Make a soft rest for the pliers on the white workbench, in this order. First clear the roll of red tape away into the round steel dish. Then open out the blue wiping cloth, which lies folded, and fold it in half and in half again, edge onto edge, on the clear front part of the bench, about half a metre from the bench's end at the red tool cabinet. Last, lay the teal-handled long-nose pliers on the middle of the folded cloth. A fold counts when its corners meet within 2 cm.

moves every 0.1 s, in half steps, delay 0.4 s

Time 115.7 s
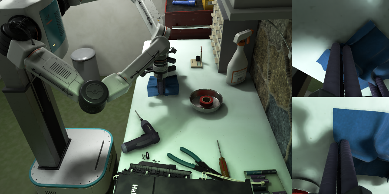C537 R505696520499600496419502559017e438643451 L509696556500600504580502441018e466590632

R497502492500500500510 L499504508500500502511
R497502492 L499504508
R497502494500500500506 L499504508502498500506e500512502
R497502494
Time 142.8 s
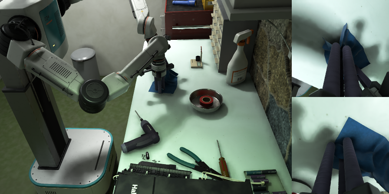C537 R504696525500600500414500551013e439642451 L515681555537593497576468443009e461579641

R500504502500480500500
R500502500500490500500
R500498498502480500500
R502494498504468497500
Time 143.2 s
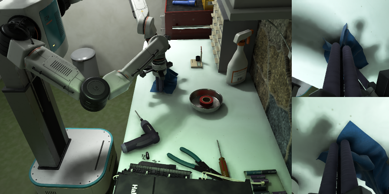C537 R504696526500600500405500531009e441640451 L515681555537593497576468443009e461579641

R502488498506462497500
R502484498506460497500
R502486498506460497500
R502488498506460497500e499496492
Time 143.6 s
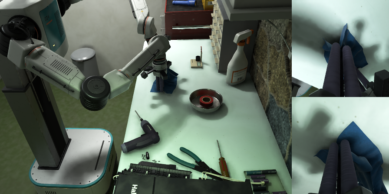C537 R505696526501600501401500516009e441639450 L515681555537593497576468443009e461579641

R502486498506460497500
R502488498506464497500
R500490500504478497500
hold
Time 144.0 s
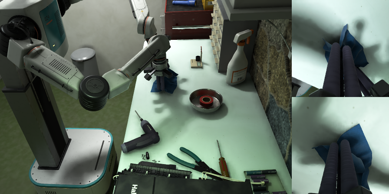C537 R506693526501600506401502485009e441637447 L515681555537593497576468443009e461579641

hold
hold
hold
R507490495498496490500
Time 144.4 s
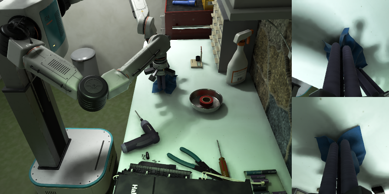C537 R506692526502600509405505468009e441635446 L515681555537593497576468443009e461579641

R514482489498492478500
R516478487500492474500
R516478489500492474500
R518478489500492474495
R516478489500492476500
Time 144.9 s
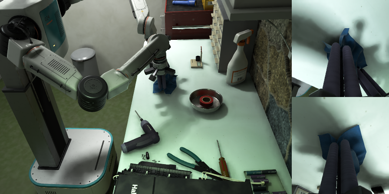C537 R508690525509599508407512465009e440635443 L515681555537593497576468443009e461579641

R516478489500492476500
R517478491500492474500 L500498500500500498500
R517482493499494472500 L504494499500500486500
R517484495497498470500 L510492500498500474500
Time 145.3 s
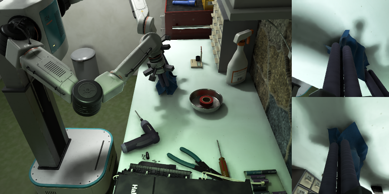C537 R512686522528596509413529460009e436635438 L515681555537593497576468443009e461579641

R516486499497500468500e483518493 L514490500497500470500
R514486500497500468500e481522495 L514490500497500470500
R516486499497500470500 L514488498497500468500
R514486500497500472500 L512488498497500470500
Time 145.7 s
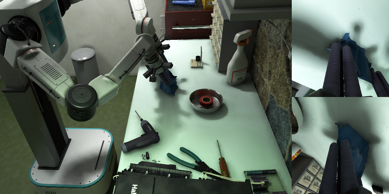C537 R516682520547588510423546456009e432636433 L516680555546589496572460443009e461579642

R508490499499500482500 L506492499499500482500
hold
R498498500
hold
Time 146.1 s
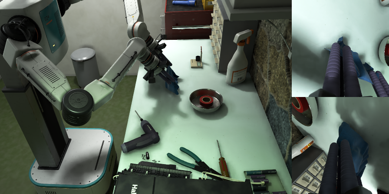C537 R520679520565576508435561455009e428640432 L520678555564576494561444444009e461581643

hold
hold
hold
R498496500
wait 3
R482504503500500498500 L482504501500500498500e501512504
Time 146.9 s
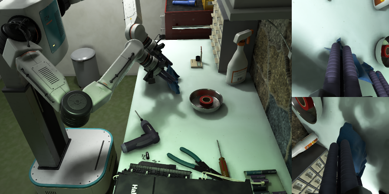C537 R520679520567574508437563455009e427640431 L520678555566575494560442444009e461581642

R468508503499500496500 L468510503499500496500e500518510
R462512502 L464512504499500496500
R464514504499502496500 L464514504499500496500
R466518504501502496500 L466518504499500496500
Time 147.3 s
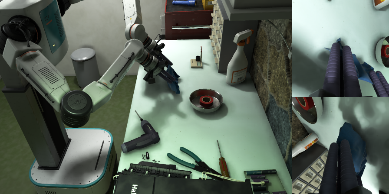C537 R519679520567574508437563455009e427641431 L519678555567574494560442444009e461582643

R468520503504504497500 L468520503
R470520501510510500500 L470520503500500498500
R472520501516516499500 L472522503
R474522500518518499500 L474522502502500498500
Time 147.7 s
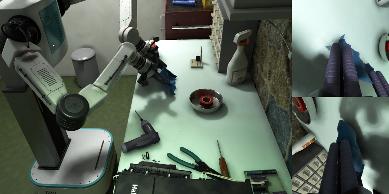C537 R511682521570571508439565455009e423643429 L511682555569572493558440445009e461585644

R474520500518520499500 L476522502e505526493
R476518500520524501500 L480520501499500496500
R478516502522526500500 L482520501
R480514501522528498500 L482518501
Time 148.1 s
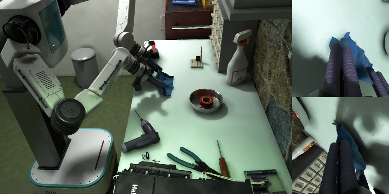C537 R505687521571570508435569469009e418648428 L505687556570571494557439444009e462589643

R482512499520526499513 L484516501500500498513
R486504500512516500500 L490506502
R494492499504506499517 L494496501500500500517
R494486499e500504502 L495490505500500500500
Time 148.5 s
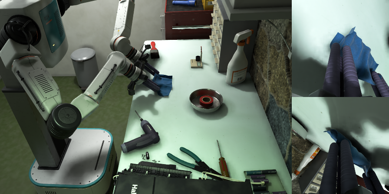C537 R501691521572569505431572494009e413653429 L501691556571570493556438445009e462593643

R488486498 L491490508
R477480498 L485484509
R471472497 L481476509
R467468497 L480472512
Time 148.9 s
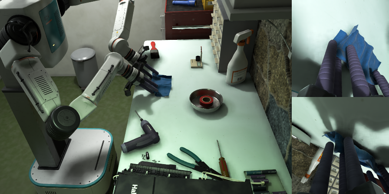C537 R499691521572569504431572503026e412655430 L500692557571570493555438445026e462594643

R466468493500502502500 L484474515500500502500
R477470484502506512500 L492480515502500512500
R491474473504510524500 L501484516502500524500e483466521
R506478464503516532500 L513486516503500532500e482462523
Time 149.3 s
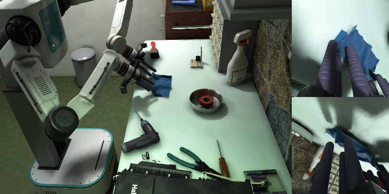C537 R493686520573569504431573503026e411654427 L496687559571570493555438445026e461591646

R515482459504518538500 L517490515504500536500e485464517
R517482457507520539500 L519490515504500538500e489466508
R515482457507520539500 L519490515504500538500e492472503
R515480457507520539500 L519488517502498538500e496480499
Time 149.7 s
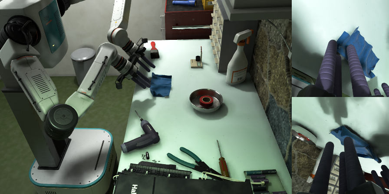C537 R491680515562579500422561510026e415648426 L497684562560580494564448443026e457584651

R515480459507520539500 L517488517502498538500e501490494
R517478459507520539500 L517488515504500538500e506496489
R515478459504518538500 L517488515504502538500e511504482
R512480464504516534500 L514488514504500534500
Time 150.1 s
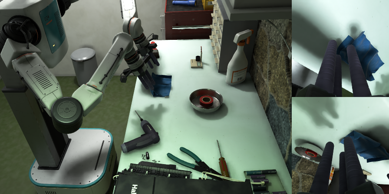C537 R495677505535594498410534526026e422641426 L501682566535594497576470443026e455578652

R510484472505514528500 L512488512503500530500
R504490485503508516500 L505492507501500518500
R499496496 L498496502
hold
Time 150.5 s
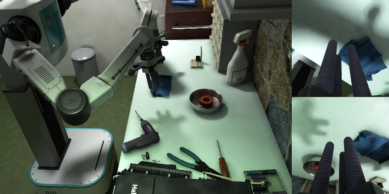C537 R499673497507600499408507539026e429633428 L506680569508600499581493442026e457577649

hold
R501510518497506507500 L494508491501478508503
R506524537496512513500 L488518480503454516504
R511536553495516517500 L488520476503448518500e521510458
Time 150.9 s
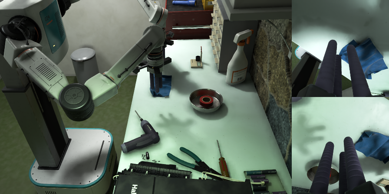C537 R500671495500600500409500543026e431631429 L507679570500600500582500442026e458578648

R510540561493518521500 L488518474501446518500
R509540567492518524500 L486518476501446518500
R507538564491516522500 L486520476503450516500
R504540546494512515500 L488526478502462512500
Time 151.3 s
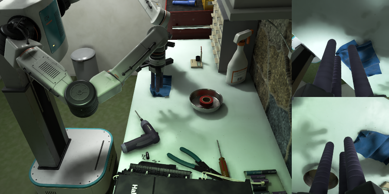C537 R501676502491600498413493549026e437632437 L505682567491600500594509466030e461578641

R500542526497508509500 L491532483501478508503
R498538511 L494532487500490502500e510530486
R496532503 L496528490
R498524498 L497522492
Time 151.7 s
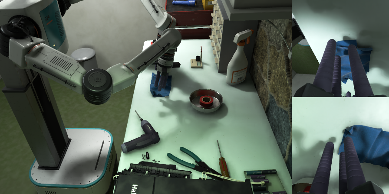C537 R503686515474596494422483560026e446632454 L503688561479598496598521502030e464579634

R496518499502500498512 L497516494498502500508
R493510497503500495500 L494508499497512496500
R491502495505500491522 L491506506499524494509
R489504494504498489500 L489506508501528492500
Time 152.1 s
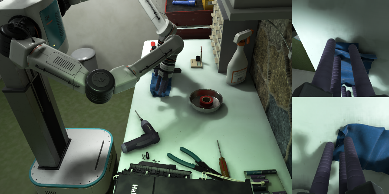C537 R503693516472596494423482561026e445636456 L502694559478598495597522506033e465584632

R489506494502496488510 L489506510503528491508
R489506494499498484500 L489506510506524489500
R489508494499498482508 L489508508506522489506e501500496
R489506494497496482500 L489506508507518491500e500502500
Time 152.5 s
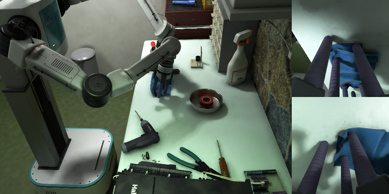C537 R501694516478598497422484560048e442640453 L501695560482598497598517492049e465583633

R491506493497496484505 L491506508505514491504
R491504495498498490500 L491506508503510493500
R491504497499500494500 L493506505501506496500
L495504505
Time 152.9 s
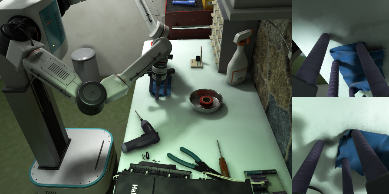C537 R500695514492600496419496559065e437644447 L500695561491600503597509477062e464581633

hold
hold
hold
L497488507502522500500
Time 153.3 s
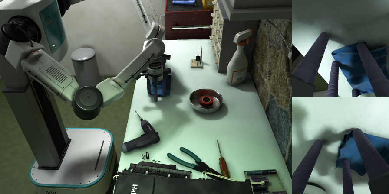C537 R499696514498600496419501558070e434646445 L499696562496600504596505473066e464580634

L502474512502542498490
L518474509500548498490
R498498498498498502500 L530486507498548498460e499520516
R500484500500488502500 L529500503498542498462e503528508
R502468502503478504497 L523510502500530498500e506524497
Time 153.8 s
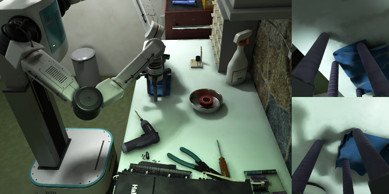C537 R499696514498600496419501558070e434646445 L499693563498600505591504458065e463579636

R513462506505470503500 L510514496500516498500e507520491
R527468514505464505494 L501516492e505518493
R540482524505462505500 L498516490
R549492528505464505497 L499512492
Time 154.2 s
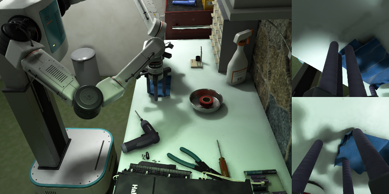C537 R499693514497600496414499551070e435643444 L506693564500600504573503432018e463583638

R549498528507464505500
R545500525507466503500 L496504499
R531510517504476501500
R516520510502488500500
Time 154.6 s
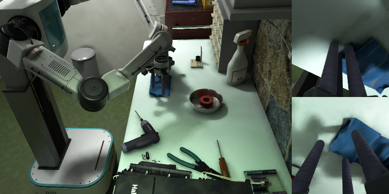C537 R508688518493600499403494525061e442636450 L506696562501600504572502431018e464585636

R504526501e497520517
R500526500
R498516498
hold
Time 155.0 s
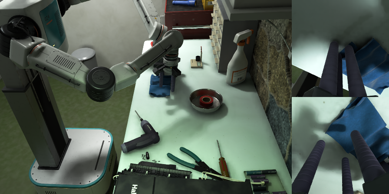C537 R515691523491600500401491506061e446634458 L506696562501600504572502431018e464585636

hold
hold
R491500495
R485502492
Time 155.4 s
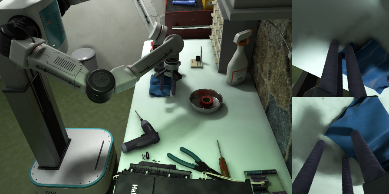C537 R515695523491600501401491506061e445637459 L506696562501600504572502431018e464585636

R481502495
R478498500
R478498502
R478500502
R478498502
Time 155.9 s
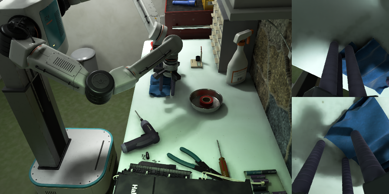C537 R513695522492600501401492506061e444638456 L506696562501600504572502431018e464585636

R478498502
R478498502
R480500501
R488498500
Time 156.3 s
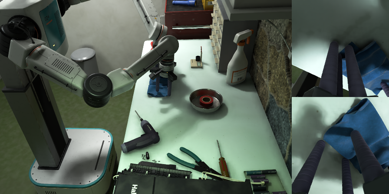C537 R509695522492600501401492506061e442639454 L506696562501600504572502431018e464585636

R494498501
hold
hold
R510492498500492500500
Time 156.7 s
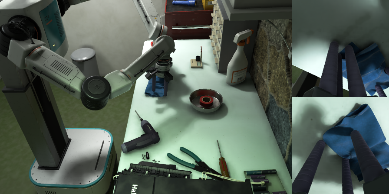C537 R505695522492600501401492506061e441640452 L506696562501600504572502431018e464585636

R519482495500482498500
R515470491501474496500
R502466486501472496489
R486474474501468494500
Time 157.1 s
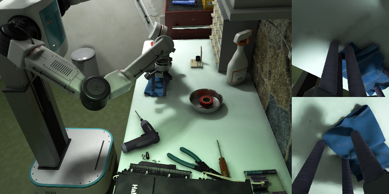C537 R505695522491600500400491504061e442639452 L506696562501600504572502431018e464585636

R474484464501464494477
R465496461501464496500
R463500462501466496490
R466502465501470496500
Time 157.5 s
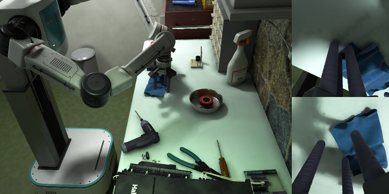C537 R506689519495600500402495482060e442634448 L506696562501600504572502431018e464585636

R473502472501476496500
R483500485500486500500
hold
hold
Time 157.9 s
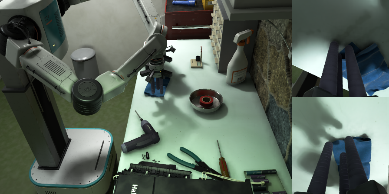C537 R499689511500600500409500458030e435633436 L506696562501600504572502431018e464585636

hold
R511502490498506498527 L497486505500492500500
R523506478496512499540 L499470506500482498497
R526508475496514501540 L507466495500476498500
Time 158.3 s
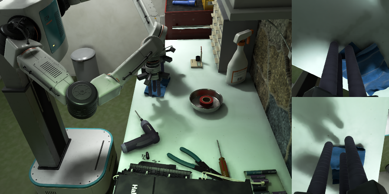C537 R497689509500600500412500452030e434633434 L506696562501600504572502431018e464585636

R523508478496512501540 L512472478498474498500
R514516486496508501536 L522484462498472498500e512500462
R505522493 L524494451500472498496e516512451
R500524498 L526498449500474498500e515510445
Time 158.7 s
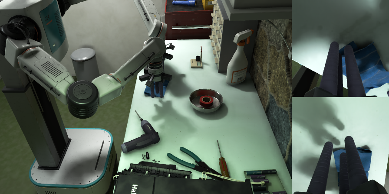C537 R501690505500600498409499458049e435632434 L507692562501600504579501439015e464582636

R498518500 L526498449497474496500e513508445
R498508500 L523502456497476496500
R498502500 L518510464498482498500
L511520480500490498500
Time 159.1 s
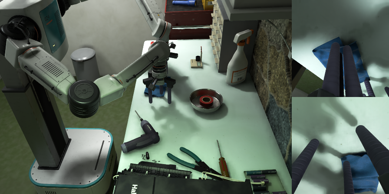C537 R504695503499600496408497462085e435634436 L512690552502600503590500457011e466582626

L503526495500496498503
L498524502
L498518502498500498508
L501508504
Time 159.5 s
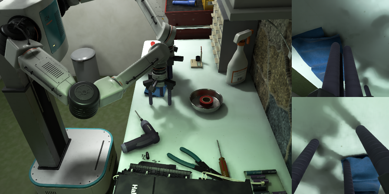C537 R504696503499600496408498462085e434635436 L516692544503600503595498470011e468584617

L506504509498500498512
L508504511498500500500
L506504509498500500512
L508502511
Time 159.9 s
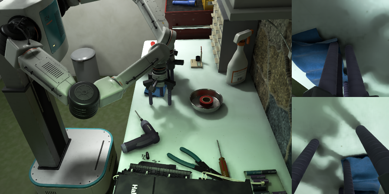C537 R503696503499600496408498462085e434635436 L517696544503600502596497470019e468585617

L506504511
L506504509500502500500
hold
L499502504
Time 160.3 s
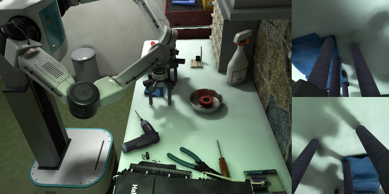C537 R504696503499600497408498462085e434635436 L519696546503600500596497471042e468586619

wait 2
R490500502498496500500 L487502506500496500500e501506504
R484500503498494500500 L474502512500494500500e498500514
R476502504500490500500e491508495 L460502517502492500500e495490519
R468502505500488500500e489510494 L449502521502488500500e493484521
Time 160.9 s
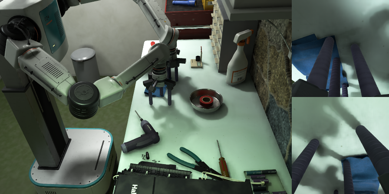C537 R504696503499600497408498462085e434635436 L520696547503600500595497470042e468587619

R464500506498486500500 L441502522500486500500e492482526
R463500508498484500500 L437502523500484500500e492482524
R461502509498484500500 L433502525502484500500e490478524
R459502509500484500500 L431502526502484500500
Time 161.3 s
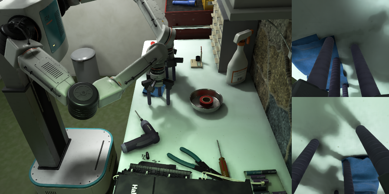C537 R500696504500600497410498456085e432636434 L514696549503600500597497476042e467584624

R453502508500488500500 L435502521
R446500507 L437504512500496502500
R446500507 L442504508e496494511
R450500504 L447502509e497498507
